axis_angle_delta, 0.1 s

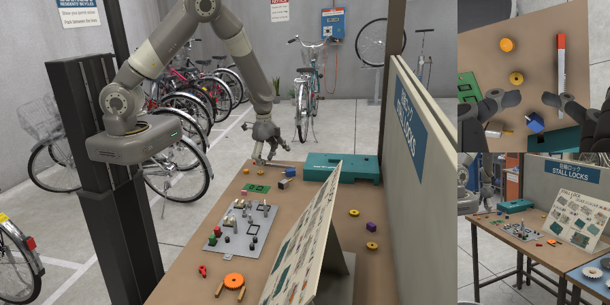R 393 362 48, 0 3 -100, 16 99 3, 30, tips 0 -31 157, 30 123 159, 0 22 160, -30 122 159. Base. Camera 874 -759 599, -47 80 -38, 88 47 -10

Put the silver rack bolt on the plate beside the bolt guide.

position: 0.3 4.3 -0.8; rotation: 0.10 -0.08 0.99 6.5; gripper: 2.5; thumb: 0.0 0.4 0.1; index: 0.0 0.3 -0.2; middle: 0.0 0.0 0.0; ring: 0.0 0.3 -0.2
base: 0.0 0.0 0.0
